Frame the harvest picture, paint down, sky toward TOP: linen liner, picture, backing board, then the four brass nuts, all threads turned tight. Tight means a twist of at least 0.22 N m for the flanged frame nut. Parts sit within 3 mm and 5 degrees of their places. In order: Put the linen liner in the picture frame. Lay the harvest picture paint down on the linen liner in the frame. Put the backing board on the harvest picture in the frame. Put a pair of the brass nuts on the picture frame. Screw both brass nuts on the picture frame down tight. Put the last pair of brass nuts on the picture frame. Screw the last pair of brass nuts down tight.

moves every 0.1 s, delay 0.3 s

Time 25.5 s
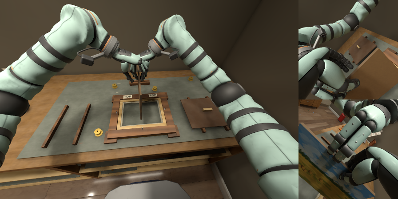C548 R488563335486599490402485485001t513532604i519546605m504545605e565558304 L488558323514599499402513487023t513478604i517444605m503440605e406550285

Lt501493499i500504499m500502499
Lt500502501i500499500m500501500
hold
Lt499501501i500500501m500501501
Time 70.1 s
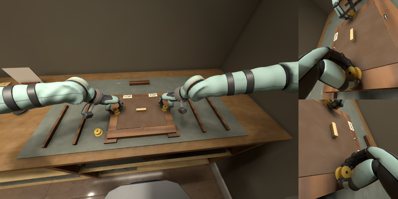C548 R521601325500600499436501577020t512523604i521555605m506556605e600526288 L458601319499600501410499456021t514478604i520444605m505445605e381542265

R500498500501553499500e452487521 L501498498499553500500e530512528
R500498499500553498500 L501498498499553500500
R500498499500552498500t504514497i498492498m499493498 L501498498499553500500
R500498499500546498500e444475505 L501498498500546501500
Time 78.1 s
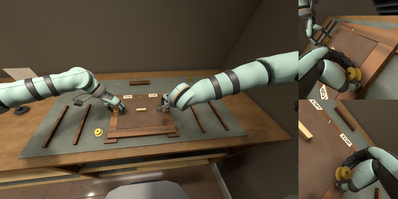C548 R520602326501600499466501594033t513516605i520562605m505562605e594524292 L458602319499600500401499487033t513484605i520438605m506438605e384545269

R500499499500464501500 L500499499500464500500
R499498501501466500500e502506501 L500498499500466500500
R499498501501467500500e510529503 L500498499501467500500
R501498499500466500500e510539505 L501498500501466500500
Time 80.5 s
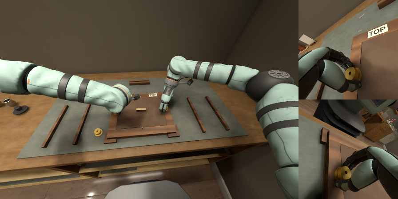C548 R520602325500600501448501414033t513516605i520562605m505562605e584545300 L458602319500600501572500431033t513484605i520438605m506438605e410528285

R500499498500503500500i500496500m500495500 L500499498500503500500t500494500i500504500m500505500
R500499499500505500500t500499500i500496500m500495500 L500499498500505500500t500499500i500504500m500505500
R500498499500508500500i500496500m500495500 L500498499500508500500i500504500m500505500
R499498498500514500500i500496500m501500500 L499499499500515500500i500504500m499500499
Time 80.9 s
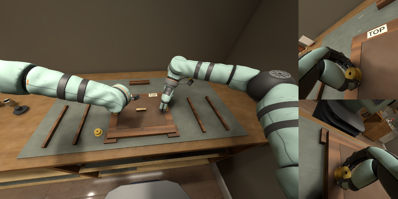C548 R520602325500600500446501416025t512520604i520558605m505557605e584545300 L458602319500600500570500429025t513480605i520442605m506443605e409528284

R500499499500530500500t501502500i499500500m500499499 L500499499500530500500t500497499i500499500m499502499
R500499499500545500500t501508498i499498499m500497498 L501499498499544499500t500491498i500501500m500503499
R500499499500551500500t501513497i499496499m500494498e533489480 L500499498500551499500t501486496i499504498m500506498
R500498499501552501500t502514497i499494499m500493498 L500499499501552500500t500485496i499507498m500508497
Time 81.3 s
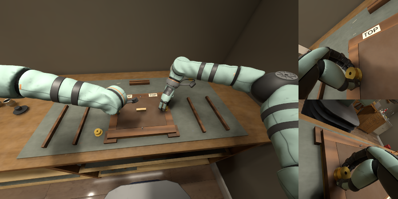C548 R520602325501600500432501427024t512519605i520555605m505556606e587545299 L458602319500600500555500417024t513481605i520444605m505444605e406530283

R500498499501552500500i499495499 L500499499501552500500
R501499499500552500500t503514497i499494499m499493498e508468488 L500498499500552499500t500487497
R500499499500547501500i499494498 L500498499499548499500
R500498498500542501500 L500499499500543499500
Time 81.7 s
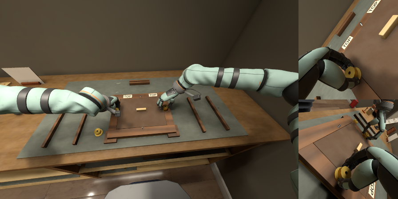C548 R520602326502600500400502504021t511521604i520555605m506555605e602537289 L458602319499600500474500403021t514478604i520444605m505444605e385539270

R500498498500542500500e492487502 L500499499500542499500
R500499498501544500500 L500498499500544499500
R500498499501547500500 L500498499500547499500
R499498499501551500500 L501498499500550500500
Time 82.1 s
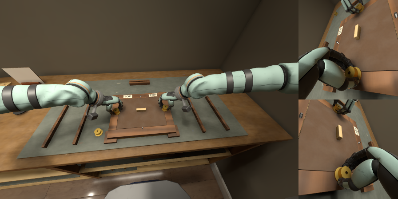C548 R520602325501600499425502566021t511522604i520555605m505555605e601527287 L458602319499600500419499442021t514477604i520444605m505444605e381538265

R499498499501552500500e461492521 L501498499500552500500
R500498499501552500500 L501498498500553499500
R500498499500553499500 L501498498500553499500t498487496
R500498499500553498500e442481513 L501498498500552500500e538503529
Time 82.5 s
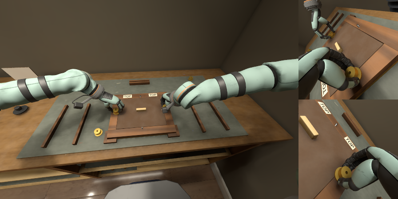C548 R520602325499600499489501599021t511522604i520555605m505555605e591526294 L458602319499600500401499511021t514478605i520444605m505445605e387547272

R499498499500546498500e442474505 L501498498501546501500
R500498499500526499500e462479499 L501498499501526501500
L500498499500509501500
R500498499500502499500
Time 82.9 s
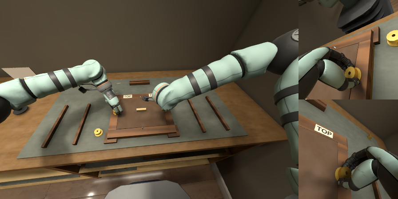C548 R521602325499600500560501580020t511522604i520555605m505555605e568517298 L458602319501600500435500576021t513478604i520445605m505445605e400549282

R500498499
Rt504511497i499495499
Rt504509498i499496499m500494498
hold
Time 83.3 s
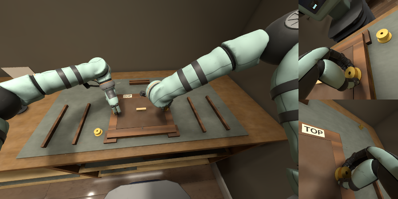C549 R521601325499600500566500575021t511522604i520555605m505555605e564513298 L458601319500600500442500581021t513478604i520445605m505445605e402548283

Rt503511498i499495499 L501497498
Rt503512497i499494498m500493497
Rt503513497
hold
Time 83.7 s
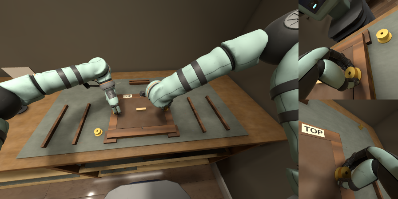C549 R521601325500600500566500575021t512521604i519555605m505555605e564514297 L458601319500600500441500581021t513478604i520445605m505445605e402548283

hold
R500498499500499500500t502509498i500496499m500495498 L500497498500499500500t500491498i499503499m500505498
R500498499500498500500t501502500i500499500m500499500 L500497498500498500500t500498500i500501500m500501500
R500498499500497500500t500499500i500501500m500501500 L501497499500497500500t500501500i500499500m500499500
R500498499501495500500t500499500i500502500m500502500 L501498499500495500500t500501500i500498500m500498500
R500498499501491500500t500498500i500502500m500502500 L500498499500491500500t500501500i500498500m500498500
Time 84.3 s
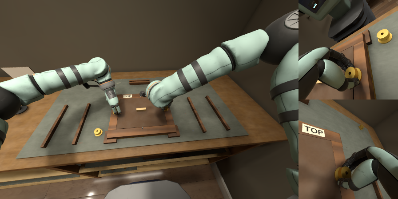C549 R521601325500600500565500576021t511521605i520555605m505555605e565514297 L458601318500600500440500580022t513479605i520444605m505445605e402548283

R500499499500485500500t500498500i500503500m500502500 L500498498500485500500t500502500i500497500m500497500
R500499499499470500500t501496500i500504500m500506500 L500499498501471500500t500504500i500496500m500495500
R500499499500456500500t501497500m500505500 L500499499501456500500
R501498498500450501500t501498500m501503500 L500498499500449500500t500502500i500497500e470493475
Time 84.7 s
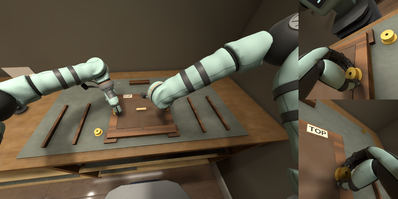C549 R521601325500600500556500583026t511519605i520558605m505557606e567514298 L459601319500600500432500573026t513481605i520442605m505443605e400548282

R501498498500448501500 L500498499500448500500
R501499498500447500500 L500499499500448500500
R501500499500448500500i500501501 L500500499500448499500
R501499500500454501500e519499487 L500499500501454499500e493489490
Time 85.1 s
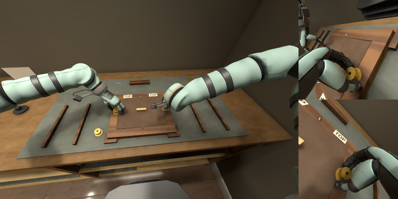C548 R520602325500600499495501600033t512516605i520561605m505562606e584521295 L458601319499600500401499517033t513484605i520439605m505438605e389547274

R500499499500460501500i500501500e504488492 L500498499501461499500e498480494
R500498499500464501500 L500498498500464499500
R500497501500466501500e502503500 L500498499500466500500
R500498501500468500500e510529503 L501499499500467500500e503500505
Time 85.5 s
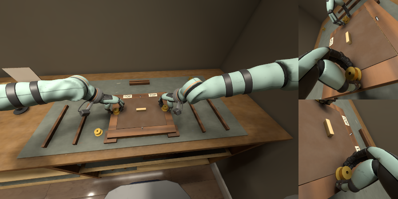C548 R520602325501600500425501566033t512516605i520562606m506562606e598522288 L458602319499600500419499441034t513484605i520438605m505438605e382537265

R500499499500466500500 L501498500501466500500
R501499498500459500500 L501498500501460500500
R500499498500452501500 L500499500500452500500
R499498498500448501500 L500499500500448500500e534492530
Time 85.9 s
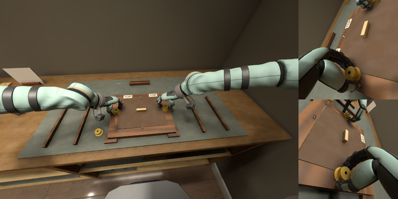C548 R520603326501600500404501528033t512516605i520562605m506562606e600527288 L458602319500600500452500412034t513484605i520438605m505438605e383536267

R499498498500447500500 L500498499500447500500
R499498498500448500500 L499498499500447501500
R499498498500450500500e462515519 L499498498500450501500
R500498498500467499500 L500497498500467501500
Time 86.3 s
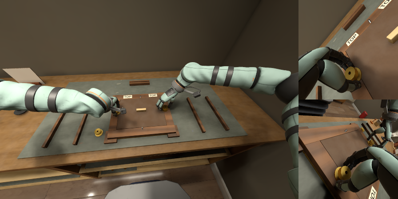C548 R520602326500600500414500448033t512516605i520562605m506562606e594542295 L458602319501600500531500405034t513484605i520438605m505438605e397533279

L500497498500487501500
hold
hold
L500499499
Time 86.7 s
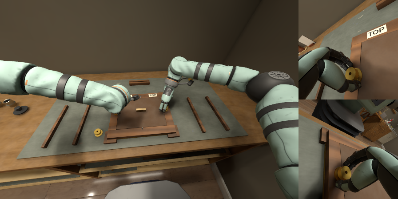C548 R520602325499600500448500414033t512516605i520562605m506562606e584545300 L458602319500600501572500430034t513484605i520438605m505438605e409527284

hold
hold
L500500499
hold
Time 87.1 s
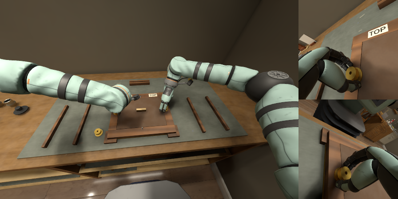C548 R520602325500600500448500415033t512516605i520562605m506562606e584545300 L458602319500600501572500431034t513484605i520438605m505438605e410527285

hold
hold
Rt500506500i500495500m500494500 L500498500500501500500t500493500i500504500m500505500
R500499499500502500500 L500498500500502500500
R500499499500503500500m500494500 L500498499500503500500i500504500m500505500
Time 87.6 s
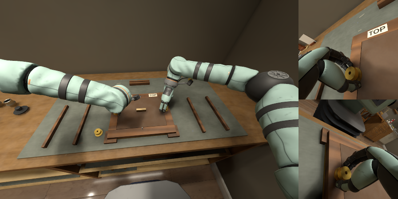C548 R520602325500600500448500415033t512516605i520562605m506562606e584545300 L458602319500600500572500431034t513484605i520438605m505438605e410527285

R500498499500505500500i500495500m500494500 L500498499500505500500t500499500i500505500m500505500
R500498499500508500500t500500499i500495500m500499499 L499499499500509500500m500505500
R499499499500514500500t501500500i500495500 L499499499500515500500i500505500m500500499
R500499499501530500500t501506498i500499499m500496498 L500499499500529500500t500497499i499500500m500501499
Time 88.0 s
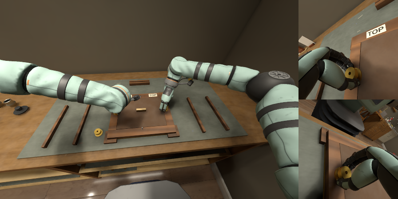C548 R520602326500600500444500417024t512520605i520557605m506557606e584545300 L458602319500600500568500427024t513480605i520443605m505443606e409528284

R500499499501545500500t501512498i499498499m500493498 L501499499500544500500t500491498i500502499m500503499
R500498499500551501500t502516496i499495498m499492498e532489481 L500499498500551499500t500486497i499504499m500506499e457519473
R500498499500552501500 L499499498500552499500t500484496i499506498m500508498
R500498499500552500500 L499498499500553499500t499485496
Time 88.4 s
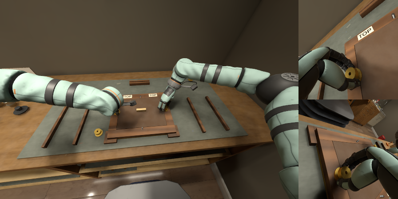C548 R520602325501600501420501440022t512521604i521556605m506556605e590545297 L458602319500600500541500409024t514480605i520444605m505444605e402531282

R500499500501551500500m500492497 L499499499500552500500i499506498m500508497
R500499499501547501500i499494498e499466493 L499499499500547499500
R500498498500542501500 L499499500500543499500t498487496
R499498498499541500500e492486503 L499499500500542499500
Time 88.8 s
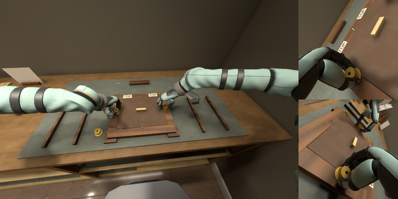C548 R520602326502600500403502523020t513522604i521556605m505555605e603534288 L458602319499600499455499410021t515477605i520445605m505444606e384537268

R499498499500545500500 L499498501500544499500e501518504
R500498500501548500500 L500498501500547499500
R499498500501550500500 L500498500500550499500t496487496
R499498500501552500500 L500498500499552499500
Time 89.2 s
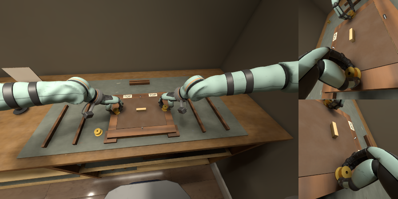C548 R520602325500600499437501577020t512523604i521556605m505556605e600526289 L458602319498600500410499456021t516478605i520445605m505445605e382539266

R500498500501553499500e451488521 L501498500499552499500
R500498500500553499500 L501498500500552500500t495487496
R499498500500552499500 L501498499500553500500
R500498499500546499500e444477505 L501498500500546500500
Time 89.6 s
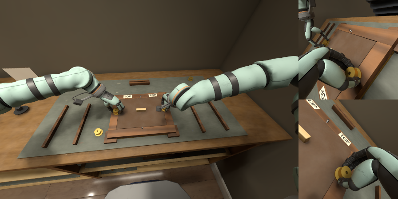C548 R520602326499600499509501600020t512522604i521556605m505555605e585524296 L458602319500600500405499531021t516478604i520444605m505445605e390549275

R500498500500527498500 L502498500500526500500
L502497500500509501500
hold
R500498499
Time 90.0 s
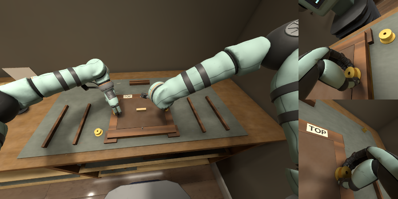C548 R521602326499600500565501576020t511522604i521555605m505555605e566516299 L458602319501600501440500580021t514477604i520444605m505444605e402550283

Rt502509498i499496499m500494498 Lt497492498i500504499m500506498
R500498499500499500500t501502500i500499500m500499500 L502498499500499500500t499498500i500501500m500501500
R500498499500498500500t500499500i500501500m500501500 L502498499500497500500t500501500i500499500m500499500
R500498499500496500500t500499500i500501500m500501500 L502498499500496500500t500501500i499498500m500498500
R500498499500494500500t500498500i500502500m500502500 L501498499500494500500t500502500i499498500m500498500
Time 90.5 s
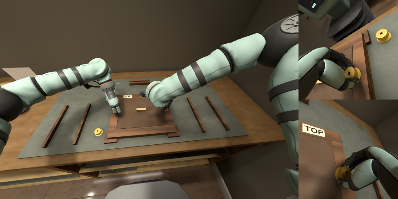C548 R521602326500600500565500576021t511522604i521556605m505556605e566516299 L458602319500600501441499581021t514478604i520444605m505444606e402550283

R501498499500491500500t500497500i500503500m500502500 L501498499500491500500t499502500i500498500m500497500
R500499499500483500500t500496500i500504500m500504500 L501498499500483500500t499504500i500496500m500496500e491498495
R500499499500467500500i500502500 L501498499499467500500i500497500m500496500
R501499499500454500500t501498500i500501500m500503499e547518493 L501498499500454500500
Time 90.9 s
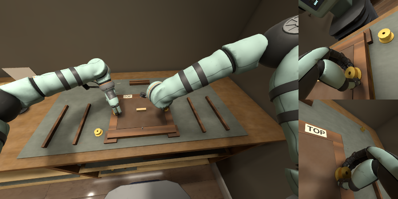C548 R520602326500600500560500580025t511520604i521558605m505558606e568516298 L458602319500600501435499576026t514480605i520442605m505441606e400550282

R501498498500449501500i499501500 L500498499500448500500i500499500
R501498498500448501500e549516483 L500498498500447500500t499500500m500500499
R501499499500447501500t501500500 L500499499500448500500
R501499499500449501500i500501500 L500499500501450499500
